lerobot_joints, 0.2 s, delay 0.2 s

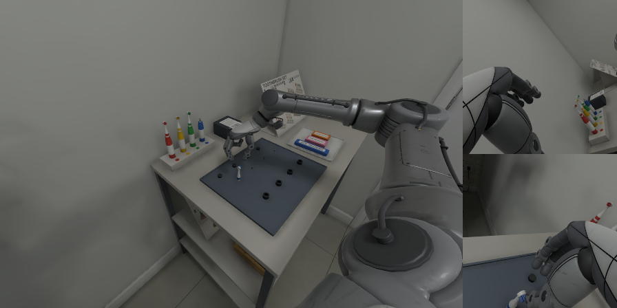R joints 49 84 -47 105 121 -57 -35, 584 -365 123, -8 15 -99, 51 86 9, 30, tips 15 28 134, 25 74 135, 7 73 135, -11 43 71. L joints 41 31 23 133 79 -93 3, 561 224 370, 42 -51 -75, -44 61 -66, 104, tips 9 10 133, 25 -112 135, 6 -113 135, -11 -113 131. Torso joints 687. Base. Head -32 37. Camera 128 -47 559, 67 -42 -61, -53 -85 0
{"right_j1.pos": 48.9, "right_j2.pos": 84.1, "right_j3.pos": -46.6, "right_j4.pos": 104.6, "right_j5.pos": 121.0, "right_j6.pos": -56.6, "right_j7.pos": -34.6, "right_grip.pos": 29, "right_thumb_x.pos": 14.8, "right_thumb_y.pos": 27.6, "right_thumb_z.pos": 134.1, "right_index_x.pos": 25.5, "right_index_y.pos": 74.0, "right_index_z.pos": 134.9, "right_middle_x.pos": 6.9, "right_middle_y.pos": 73.4, "right_middle_z.pos": 135.4, "right_ring_x.pos": -10.7, "right_ring_y.pos": 43.5, "right_ring_z.pos": 71.2, "left_j1.pos": 41.0, "left_j2.pos": 30.6, "left_j3.pos": 23.5, "left_j4.pos": 133.2, "left_j5.pos": 79.2, "left_j6.pos": -92.8, "left_j7.pos": 3.0, "left_grip.pos": 100, "left_thumb_x.pos": 8.8, "left_thumb_y.pos": 10.0, "left_thumb_z.pos": 133.1, "left_index_x.pos": 24.9, "left_index_y.pos": -112.4, "left_index_z.pos": 134.9, "left_middle_x.pos": 6.5, "left_middle_y.pos": -112.6, "left_middle_z.pos": 135.3, "left_ring_x.pos": -11.4, "left_ring_y.pos": -113.2, "left_ring_z.pos": 131.3, "t1.pos": 686.6, "forward.pos": 0.0, "left.pos": 0.0, "turn_left.pos": 0.0, "pan.pos": -32.1, "tilt.pos": 37.1}

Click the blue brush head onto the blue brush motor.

{"right_j1.pos": 47.3, "right_j2.pos": 83.0, "right_j3.pos": -46.4, "right_j4.pos": 103.6, "right_j5.pos": 121.8, "right_j6.pos": -58.2, "right_j7.pos": -39.0, "right_grip.pos": 29, "right_thumb_x.pos": 14.5, "right_thumb_y.pos": 27.3, "right_thumb_z.pos": 134.3, "right_index_x.pos": 25.5, "right_index_y.pos": 74.1, "right_index_z.pos": 134.9, "right_middle_x.pos": 6.9, "right_middle_y.pos": 73.3, "right_middle_z.pos": 135.4, "right_ring_x.pos": -10.4, "right_ring_y.pos": 44.1, "right_ring_z.pos": 70.6, "left_j1.pos": 41.0, "left_j2.pos": 30.6, "left_j3.pos": 23.5, "left_j4.pos": 133.3, "left_j5.pos": 79.2, "left_j6.pos": -92.9, "left_j7.pos": 3.0, "left_grip.pos": 100, "left_thumb_x.pos": 8.8, "left_thumb_y.pos": 9.9, "left_thumb_z.pos": 133.1, "left_index_x.pos": 24.9, "left_index_y.pos": -112.5, "left_index_z.pos": 134.8, "left_middle_x.pos": 6.5, "left_middle_y.pos": -112.6, "left_middle_z.pos": 135.3, "left_ring_x.pos": -11.4, "left_ring_y.pos": -113.3, "left_ring_z.pos": 131.3, "t1.pos": 686.6, "forward.pos": 0.0, "left.pos": 0.0, "turn_left.pos": 0.0, "pan.pos": -32.0, "tilt.pos": 37.1}
